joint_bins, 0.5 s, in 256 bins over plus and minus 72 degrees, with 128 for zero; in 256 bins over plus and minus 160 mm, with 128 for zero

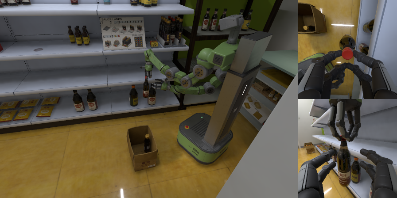R joints -51 9 9 74 85 32 -12, 573 232 617, 91 40 0, 40 -91 0, 64, tips 18 -40 147, 18 40 147, -18 40 147, -18 -39 146. L joints 6 35 44 35 62 -151 -148, 641 263 665, 0 1 -100, 91 -41 -1, 21, tips 19 18 147, 18 -18 146, -18 -5 146, -18 4 146. Torso joints 375. Base. Camera -497 1189 1489, 61 -51 -60, -62 -78 3

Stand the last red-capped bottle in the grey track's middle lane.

129 142 116 114 105 128 155 161 128 122 128 128 134 128 128 134 128 128 122 128 128 128 128 128 128 128 128 12 128 128 128 128 128 128 128 128 128 128 128 128 128 128 128 128
